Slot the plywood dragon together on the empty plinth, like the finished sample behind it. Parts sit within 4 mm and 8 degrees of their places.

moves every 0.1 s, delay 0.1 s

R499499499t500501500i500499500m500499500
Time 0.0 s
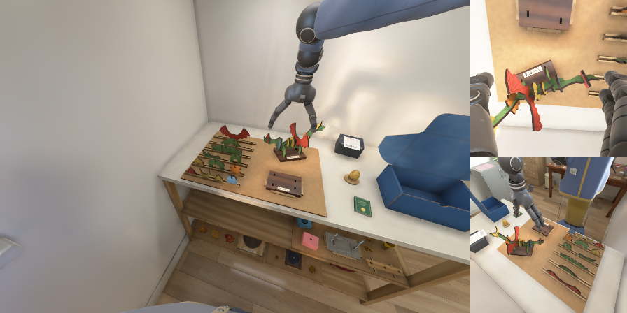C540 R562584406500600500404500529152t500408677i515590678m485590678e619473312

R498501499t500509500i500491500m500491500
R498506499t500512500i500488500m500488500
R498507500t500511499i500489499m500489499
Rt500508499i500490499m500490499
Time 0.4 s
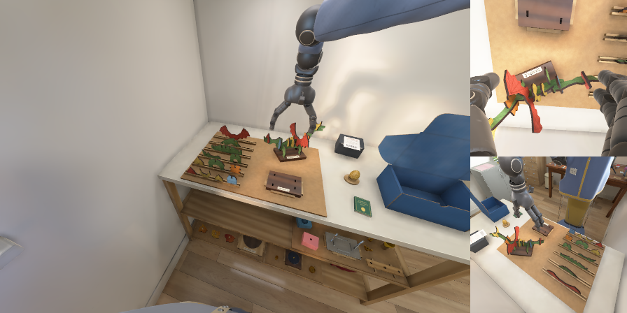C540 R562586406500600500404500529135t500420677i515578678m485578678e619474313

Rt500506500i500489500m500489500
Rt500506500i500488500m500488500
Rt500506500i500488500m500488500
R499499499t500507500i500488500m500488500
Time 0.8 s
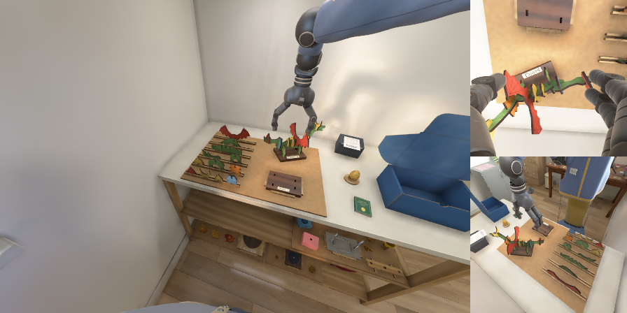C540 R562586406500600500404500529113t500428677i515564678m485564678e619474313

R499499499t500508500i500488500m500488500
R498498498t500509500i500488500m500488500
Rt500509500i500488500m500488500
Rt500509500i500488500m500488500
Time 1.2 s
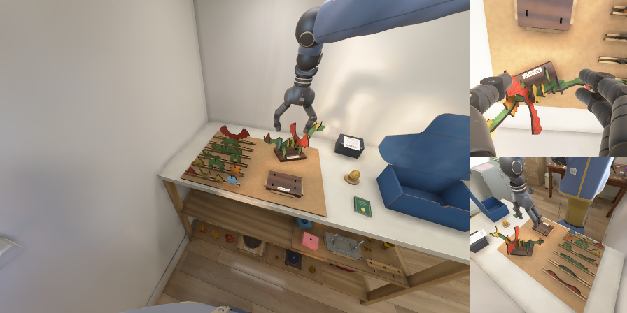C540 R562586405500600500404500529091t500437677i515551678m485551678e620474313

Rt500510500i500488500m500488500
Rt500510500i500488500m500488500
Rt500511500i500488500m500488500
Rt500512500i500488500m500488500
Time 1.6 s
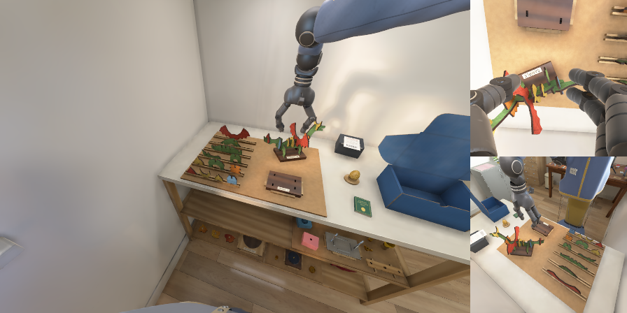C540 R562586405500600500404500529061t500451677i515534678m485534678e620474313

Rt500512500i500488500m500488500
Rt500512500i500494500m500494500
R499499499t500512500i500495500m500495500 B500501500
R500499498t500513500i500496500m500496500 B501502500
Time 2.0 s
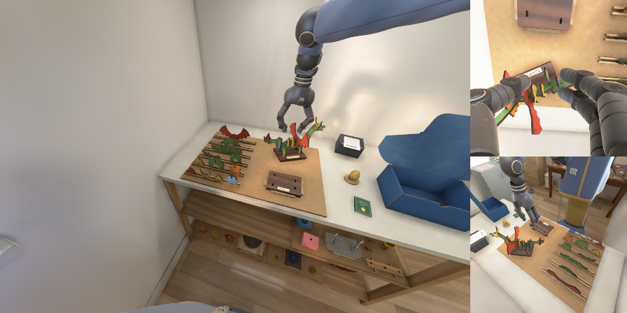C540 R562586405500600500404500529035t500466677i515524678m485524678e620474313

R501499497t500505500i500499500m500499500 B501504499
R503498497t500508497i500492498m500492498 B501505499
R504498496t500505500i500499500m500499500 B501507499
R504498495t500509497i500494498m500494498 B502508499
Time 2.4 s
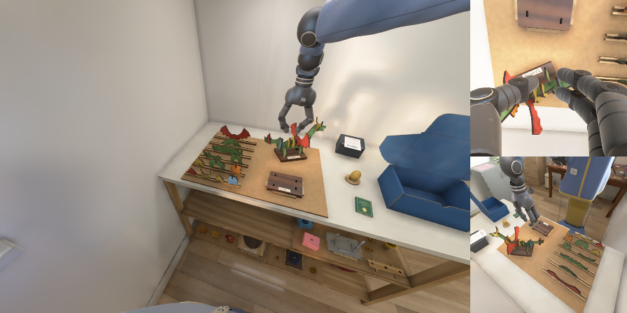C540 R563586405500600500404500529021t500475675i515519677m485519677e621474312

R505499495t500518493i500487495m500487495 B503509499
R506499495t500501500i500499500m500499500 B503510499
R508499494t500494504i500506503m500506503 B503512499
R508498493500499500500i500509503m500509503 B503513499
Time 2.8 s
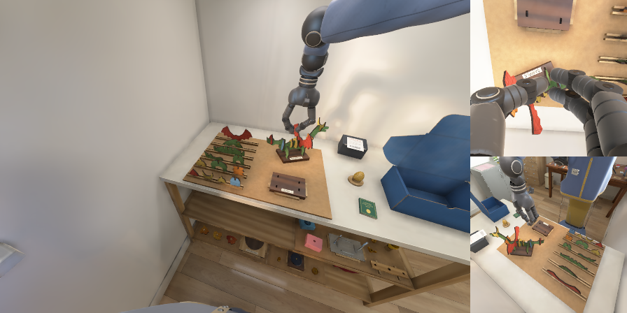C540 R567586402500600500404500529011t500482675i515516677m485516677e624474310

R508498493 B503514498
R509499493 B504514498
R510499492t500499500e507499494 B504515498
R510499492 B504516498
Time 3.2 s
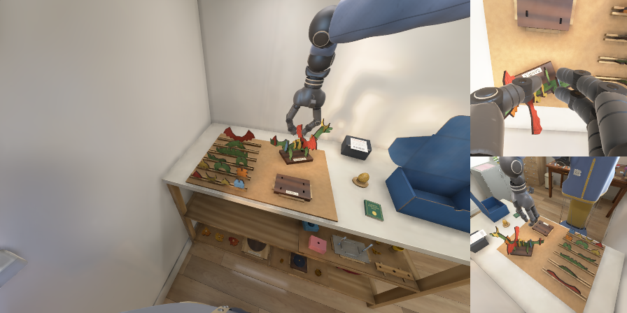C540 R570586400500600501404499528019t500479677i515520678m485520678e628474308

R510498491 B504517498
R510498491 B504517498
R511499492500499500500 B504517498
R511499492 B504516498
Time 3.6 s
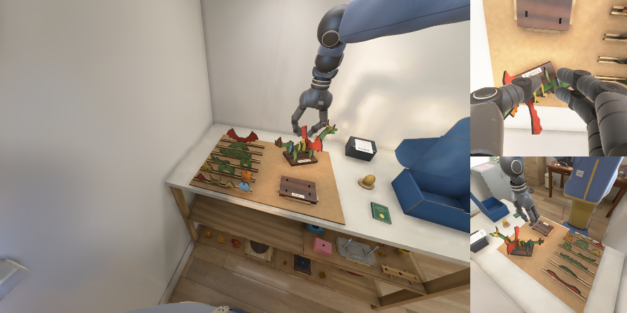C540 R575586397500600501404499528020t500478677i515520678m485520678e631473304

R511499492 B504516498
R510498491 B504517498
R509498492 B504517498
R509498492 B504516498
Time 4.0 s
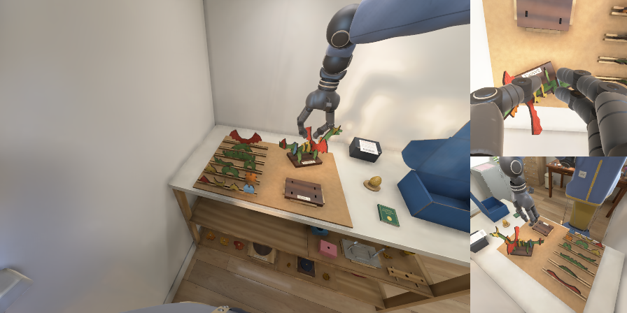C540 R580586394499600501404499527020t500478677i515520678m485520678e636474300

R510499493500499499500e506499493 B504515498
R510499493 B504514498
R508499493 B504514498
R507499493 B503513499
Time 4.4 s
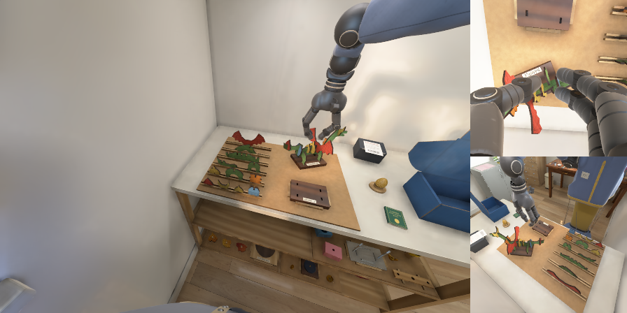C540 R585586391500600501403500526020t500478677i515520678m485520678e638473297

R507499494 B503512499
R506498495 B503510499
R506498495 B503509498
R505499496 B502508499
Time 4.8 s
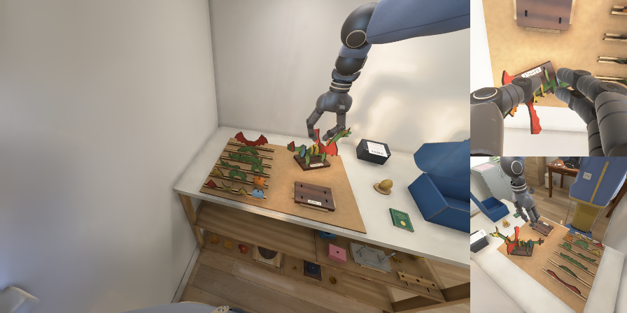C540 R588586389500600501403500526020t500478677i515520678m485520678e641473295

R503499496 B501507499
R501498497 B501505500
R501498497 B501504500
hold
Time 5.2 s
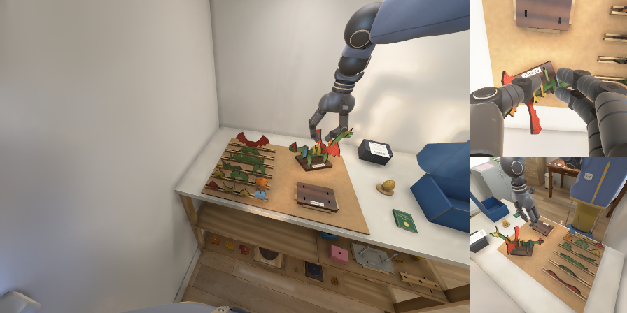C540 R590586388500600501403500526020t500478677i515520678m485520678e642473293

R500499499
hold
hold
hold
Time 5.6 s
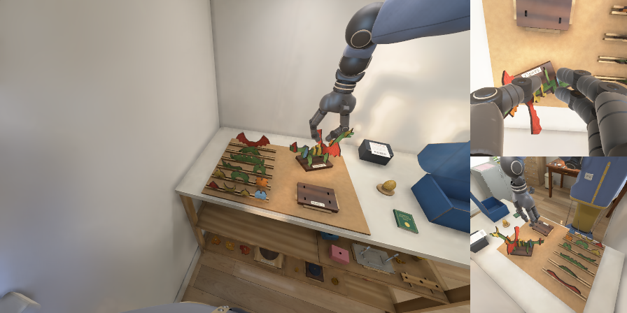C540 R590586388500600501403500526020t500478677i515520678m485520678e642473293

R490499498500497500500
R480499496500493500500
R469499495500488500500
R462498494500484500500
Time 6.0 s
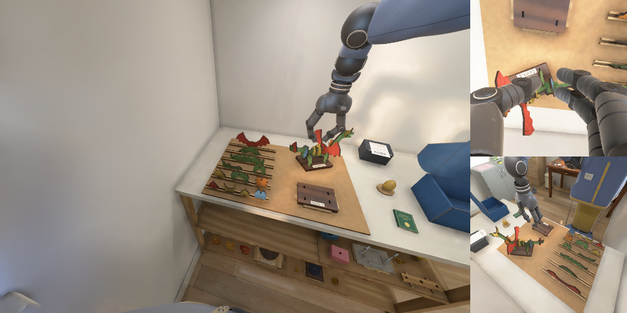C540 R583586387500600501401500517020t500478677i515520678m485520678e640473295

R457498493500482500500e482493511
R456498493500481500500e480492511
R456497493500481500500e479493512
R456497492500481501500e480494512
